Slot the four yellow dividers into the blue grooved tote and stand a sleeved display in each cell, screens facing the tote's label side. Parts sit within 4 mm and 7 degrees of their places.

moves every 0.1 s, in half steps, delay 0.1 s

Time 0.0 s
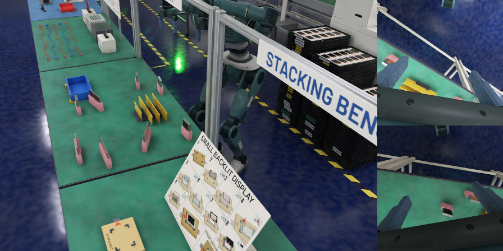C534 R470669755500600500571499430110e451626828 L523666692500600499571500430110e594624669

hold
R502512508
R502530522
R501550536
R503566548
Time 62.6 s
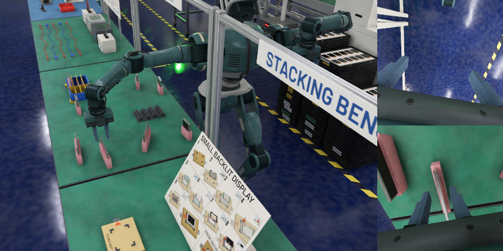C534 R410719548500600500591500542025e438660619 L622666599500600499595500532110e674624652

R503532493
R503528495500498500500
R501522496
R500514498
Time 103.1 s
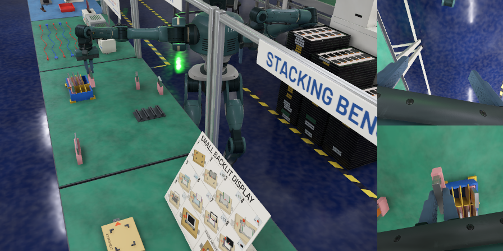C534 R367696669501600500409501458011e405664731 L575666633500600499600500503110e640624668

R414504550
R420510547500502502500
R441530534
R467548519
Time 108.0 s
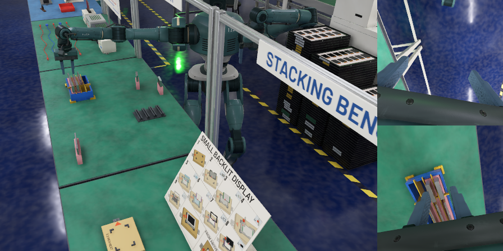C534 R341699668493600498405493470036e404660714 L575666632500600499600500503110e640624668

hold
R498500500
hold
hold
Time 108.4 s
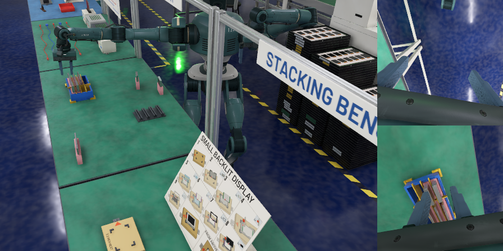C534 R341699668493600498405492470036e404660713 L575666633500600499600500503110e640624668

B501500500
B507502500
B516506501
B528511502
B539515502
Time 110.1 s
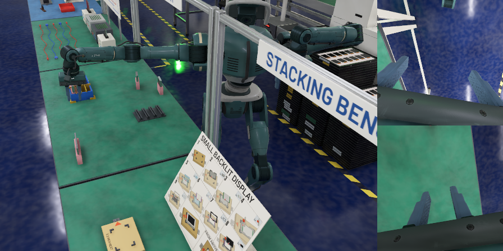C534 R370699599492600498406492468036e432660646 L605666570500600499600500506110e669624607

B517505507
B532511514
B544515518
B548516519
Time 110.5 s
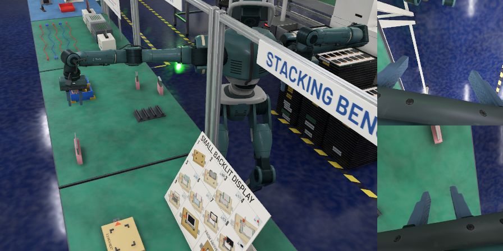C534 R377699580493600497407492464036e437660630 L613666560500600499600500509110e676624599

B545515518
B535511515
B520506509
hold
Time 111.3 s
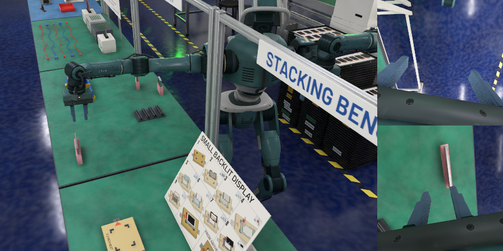C534 R387699557493600497408492460036e445660609 L623666547500600499599500514110e685624589

hold
hold
hold
R497516486498502502500
R493536473499506504500
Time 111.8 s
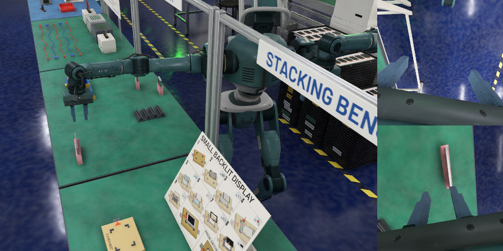C534 R387700556492600497408491461036e445660608 L623666547500600499599500514110e685624589

R489558464499508504500
R489568457497508505500
R492560471497506505500
R495542487498504502500
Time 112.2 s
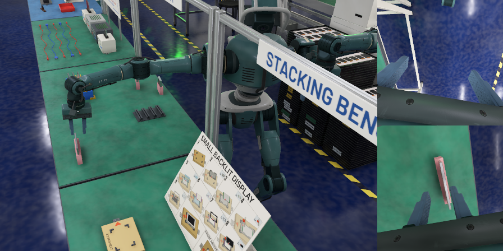C534 R385714548488599496407488466036e447661602 L623666547500600499599500514110e685624589

R497520496
R500506498
hold
hold
hold
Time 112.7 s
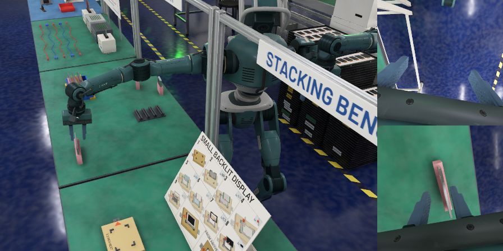C534 R384716547488599496406488467036e447661601 L623666547500600499599500514110e685624589

hold
hold
R500500502
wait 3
R496512503
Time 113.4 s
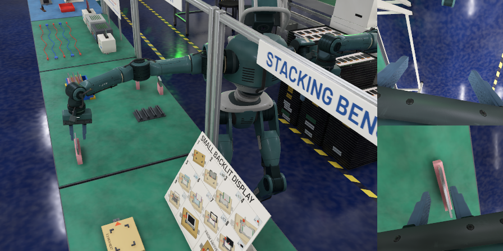C534 R385716548488599496406488467036e447661601 L623666547500600499599500514110e685624589

R493524507498500502500
R493532507
R495532505
R498528502
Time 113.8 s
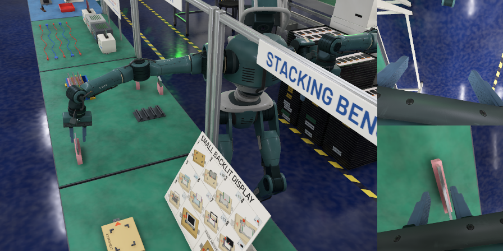C534 R383722549487599495406486467036e447662602 L623666547500600499599500514110e685624589

R500522502
R500512502
R500504500
hold
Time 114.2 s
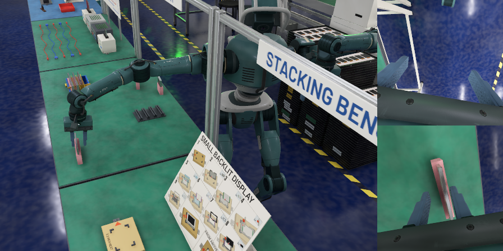C534 R383726549487599495406486467036e447662602 L623666547500600499599500514110e685624589

R500500500500500500464
hold
hold
hold
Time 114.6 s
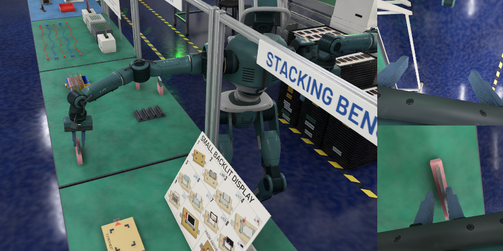C534 R383726549487599495406486467013e447662602 L623666547500600499599500514110e685624589

hold
hold
hold
hold
R500474500 L516510511
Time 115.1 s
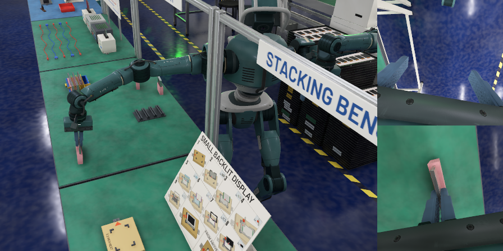C534 R383726549487599495406486467005e447662602 L623666547500600499599500514110e685624589

R502446500500502498500 L537524521
R508422498500510498500 L557536531
R513414493500520498500 L569544539
R524414487497536496500 L574548544
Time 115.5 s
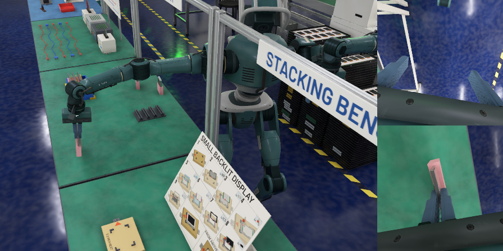C534 R385710549489599496404488475005e446660602 L635673553500600499599500514110e695631597

R535420481496554493500 L576546544502500500500e556542568
R541440480498564492500 L574546542e549540570
R544462477498566492500 L567542540
R544478477498568492500 L551532531
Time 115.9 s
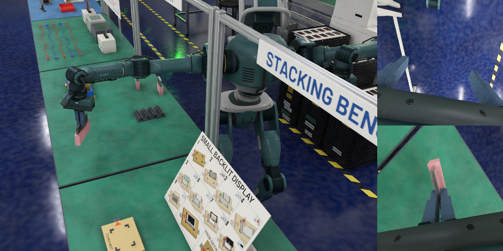C534 R393697544493600497402493520005e447658601 L651683563500600500599500514110e706640613

R544488477498568490500 L535522522
R542496477500566492500 L516512509
R539500480503560493500 L504502501
R530500486501546496500
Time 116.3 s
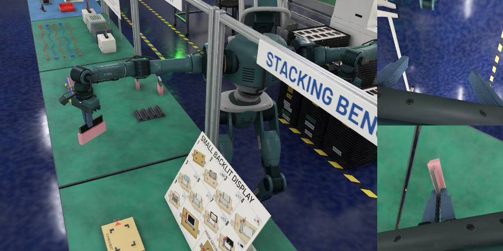C534 R403695540498600500423499564005e447658599 L656687566500600500599500514110e709644617

R519500492499530496500
R509500496500516498500
hold
hold
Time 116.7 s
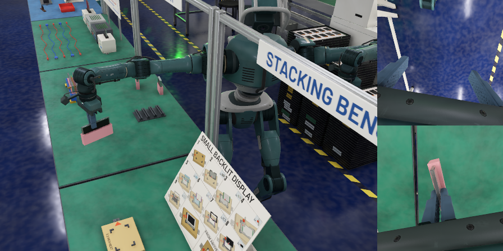C534 R406695538500600500434500575005e447658599 L656686566500600500599500514110e709644617

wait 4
R498498500
hold
hold
hold
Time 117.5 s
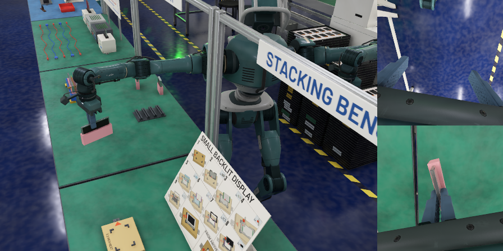C534 R405695538500600500434500575005e447658599 L656686566500600500599500514110e709644617

B497499497
B487496488
B475491475
B463487463
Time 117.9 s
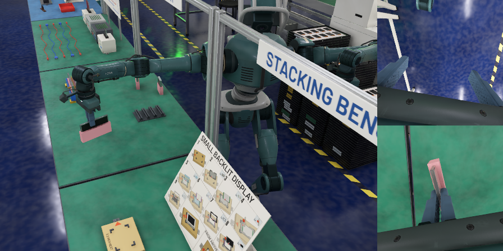C534 R399695550499600501436499577005e443658609 L650687567500600500600500510110e705644617

B453485454
B446484448
B443483445
L500500502 B444483445
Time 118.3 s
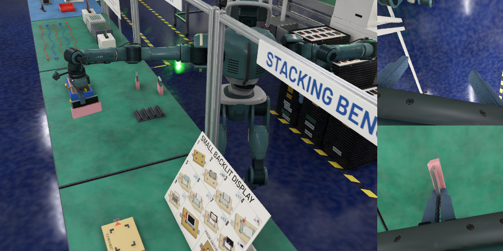C534 R377695601500600500449500586005e430658652 L628686579500600500600500494110e690644620

B447483448
B454485455
B464488464
B476493476
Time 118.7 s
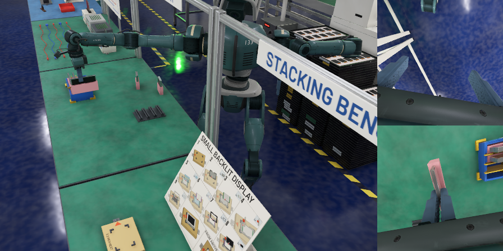C534 R365695650500600499462500592005e425658693 L610686593501600500598499480110e677644624

B488497488
B496497495
B496493492
B490487484
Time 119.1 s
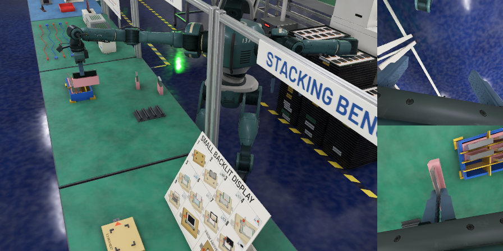C534 R363695659500600500465499594005e424658701 L606687595500600500597500477110e674644625

B484481476
B479476470
B475472465
B472470460
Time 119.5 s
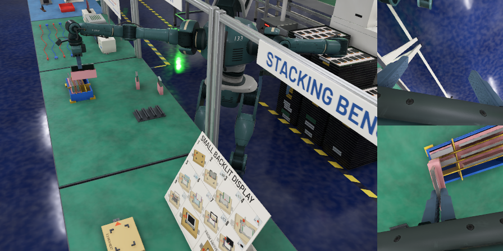C534 R353695688500600500473500596005e417658724 L589687602500600500595500469110e660644625

B471468458
B471467457
B471467457
B472469459
